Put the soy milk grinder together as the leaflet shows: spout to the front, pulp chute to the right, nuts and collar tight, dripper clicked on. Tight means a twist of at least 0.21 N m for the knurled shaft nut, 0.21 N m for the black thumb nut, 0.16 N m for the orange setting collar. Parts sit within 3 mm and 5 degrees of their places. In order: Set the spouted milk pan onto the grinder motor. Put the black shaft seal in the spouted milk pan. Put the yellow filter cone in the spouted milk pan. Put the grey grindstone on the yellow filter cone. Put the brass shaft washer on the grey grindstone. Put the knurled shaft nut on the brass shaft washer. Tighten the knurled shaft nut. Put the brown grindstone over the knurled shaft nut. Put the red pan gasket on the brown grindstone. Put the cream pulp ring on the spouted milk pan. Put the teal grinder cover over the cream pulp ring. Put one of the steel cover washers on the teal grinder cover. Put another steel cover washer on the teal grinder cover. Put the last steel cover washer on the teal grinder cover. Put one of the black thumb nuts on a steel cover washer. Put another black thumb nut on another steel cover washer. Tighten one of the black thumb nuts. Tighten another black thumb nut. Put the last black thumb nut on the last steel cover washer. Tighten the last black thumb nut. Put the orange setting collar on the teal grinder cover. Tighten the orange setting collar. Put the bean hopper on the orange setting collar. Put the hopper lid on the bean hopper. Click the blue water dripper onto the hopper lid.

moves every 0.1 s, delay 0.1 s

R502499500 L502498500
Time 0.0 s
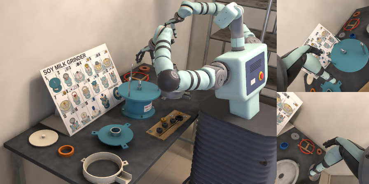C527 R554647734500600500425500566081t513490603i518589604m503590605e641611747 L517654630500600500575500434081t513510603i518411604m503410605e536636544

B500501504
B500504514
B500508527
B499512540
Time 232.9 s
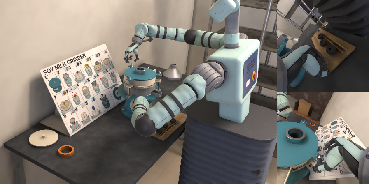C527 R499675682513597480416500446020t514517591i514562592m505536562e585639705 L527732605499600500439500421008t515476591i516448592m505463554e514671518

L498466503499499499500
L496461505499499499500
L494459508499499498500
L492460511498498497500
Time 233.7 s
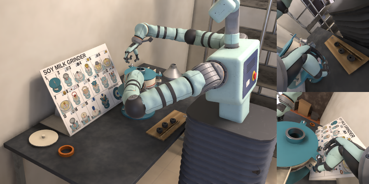C527 R499675682513597480416500446020t514517591i514562592m505536562e585639705 L519700614506600495443500418009t515476591i516448592m505462553e503653525

L484466519498497497500
L483468520498497497500
L482469522498497497500
L481469523498497497500
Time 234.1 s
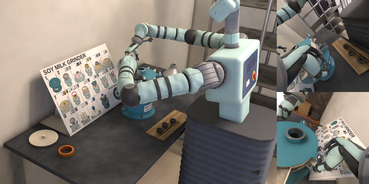C527 R499675682513597480416500446020t514517591i514562592m505536562e585639705 L511686622511599492446500416009t515476591i516448592m505462553e499646535

L480471523498497497500
L480473524498496496500
L480477524498496496500
L481483522498496496500
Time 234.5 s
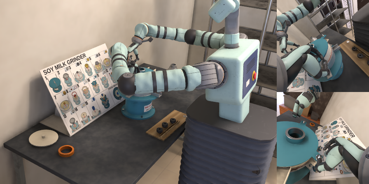C527 R499675682513597480416500446020t514517591i514562592m505536562e585639705 L501674633518598490451500413009t515476591i516448592m505462553e497640548

L487495516498497497500
L494505508499498499500
L498505502
hold
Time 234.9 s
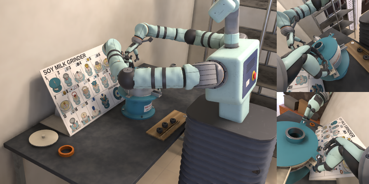C527 R499675683513597480416500446020t514517591i514562592m505536562e585639705 L497674637522597488453500412009t515476591i516448592m505462553e497640554

hold
hold
L501501500
L500502501
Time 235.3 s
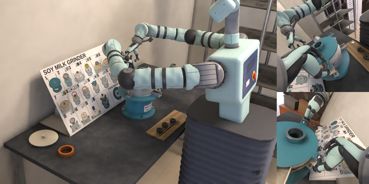C527 R499675682513597480416500446020t514517591i514562592m505536562e585639705 L497675637522597489453500411009t515476591i516448592m505462553e497640554

L500503500
L501505500
L502506500
L501507499
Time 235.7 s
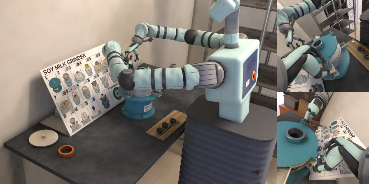C527 R499675682513597480416500446020t514517591i514562592m505536562e585639705 L497678638522597489453500411009t515476591i516448592m505462553e497642554

L501507499
L501506500
hold
hold
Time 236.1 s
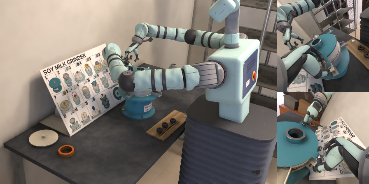C527 R499675682513597480416500446020t514517591i514562592m505536562e585639705 L497680638522597489454500411009t515476591i516448592m505462553e497643554

hold
L501499500
hold
hold
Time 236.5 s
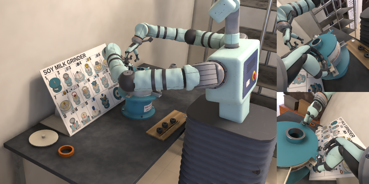C527 R499675682513597480416500446020t514517591i514562592m505536562e585640705 L497680638522597489454500411009t515476591i516448592m505462553e497643555

L501499499
hold
L501498500
hold
hold
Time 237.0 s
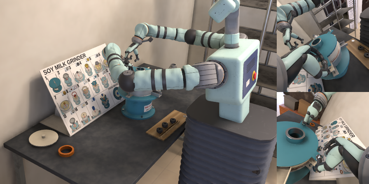C527 R499675682513597480416500446020t514517591i514562592m505536562e585639705 L497680638522597489453500411009t515476591i516448592m505462553e497643555

L502499499i501507496
L502500499t500496498i500504498
L501502499t501500500i500501500
Lt500501500i500499500
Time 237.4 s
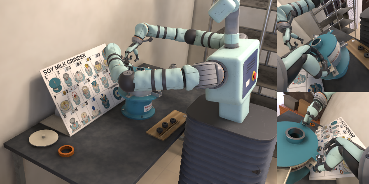C527 R499675682513597480416500446020t514517591i514562592m505536562e585639705 L497680638522597489454500411009t515476591i515448592m505462553e497643554

Lt500502500i500498500
Lt500504500i500497500
Lt499505501i500496500
Lt498510502i499491500m500501504
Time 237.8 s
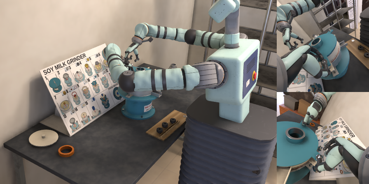C527 R499675683513597480416500446020t514517591i514562592m505536562e585639705 L497680638522597489454500411012t516478590i516445591m505462553e497643554

L501498499t498507501i499494500m500500505
L501490498t497508501i498495500m500500505
L503481498t499502500i499499500m500500505
L512479493501502501500t500498500m500501504
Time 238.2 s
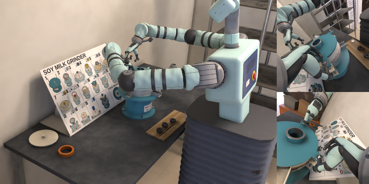C527 R499675682513597480416500446020t514517591i514562592m505536562e585639705 L497677637522597489454500411023t513486591i514439591m505463559e497641554

L524484487501504502500m500501503
L537493483502505503500m500500502
L547502482502506503500
L551510484502506503500m500500501
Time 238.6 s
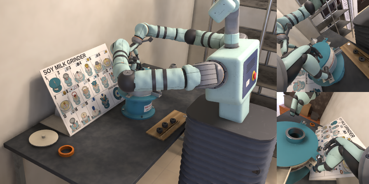C527 R499675682513597480416500446020t514517591i514562592m505536562e585639705 L512674631516598490447500415020t514483591i514439591m505463562e497640545

L551516488502505503500
L550522493502505502500
L549526496502506502500
L547528499502506502500
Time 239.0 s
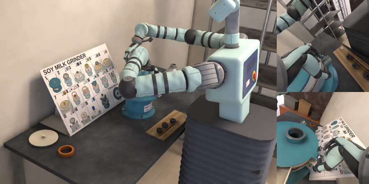C527 R499675682513597480416500446020t514517591i514562592m505536562e585639705 L533683628510599492441500420019t514483591i514439591m505463562e498647544

L545530502502505502500
L543532505502504502500
L542534507502504502500
L540535509502504502500
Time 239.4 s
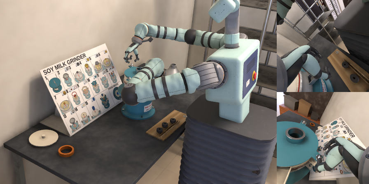C527 R499675682513597480416500446020t514517591i514562592m505536562e585639705 L552698631506600494435500424019t514483591i514439591m505463562e501659552

L538537511502504502500
L536538514503504502500
L534538515503504502500
L532538516503504502500
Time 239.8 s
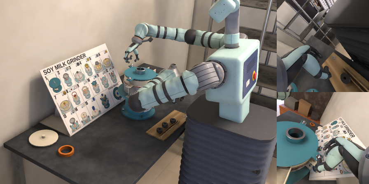C527 R499675683513597480416500446020t514517591i514562592m505536562e585639705 L567716638503600496430500428019t514483591i514439591m505463562e510673562

L530537517503504502500
L524532516503504502500e526524515
L516524512502503502500e520518510
L508513506
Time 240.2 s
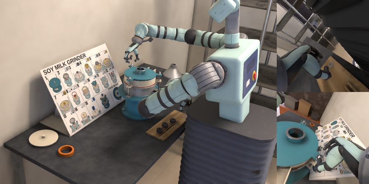C527 R499675683513597480416500446020t514517591i514562592m505536562e585639705 L578730645501600499426500433019t514483591i514439591m505463562e521684569

L503503501501500501500
hold
L500499499
L499501499
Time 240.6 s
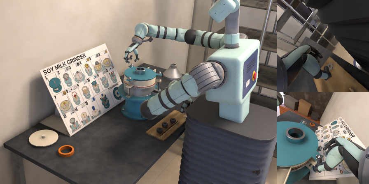C527 R499675683513597480416500446020t514517591i514562592m505536562e585640705 L578731645500600500426500433019t514483591i514439591m505463562e522685570

L499509500
L498517500
L498518499
L499514499
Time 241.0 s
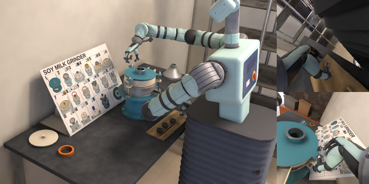C527 R499675683513597480416500446020t514517591i514562592m505536562e585640705 L577738646500600500426500433019t514483591i514439591m505463562e523687569

L501507499
L501502499
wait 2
Lt500499500
hold
Lt500495500i500504501
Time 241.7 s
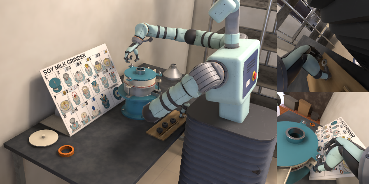C527 R499675683513597480416500446020t514517591i514562592m505536562e585640705 L578740646500600500426500433019t514483591i514439591m505463562e524687568

hold
Li501505501
Lt501497500i501505500
Li501505500
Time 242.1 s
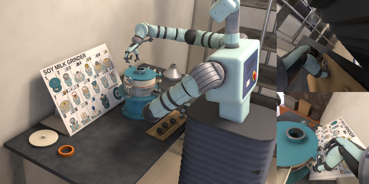C527 R499675683513597480416500446020t514517591i514562592m505536562e585640705 L578740646500600500426500433012t514478591i515444591m505463562e524688568

Li500505500
Lt500498500i500502501
L500500499t500500499i500501499
Lt500498498i501503498m500500498
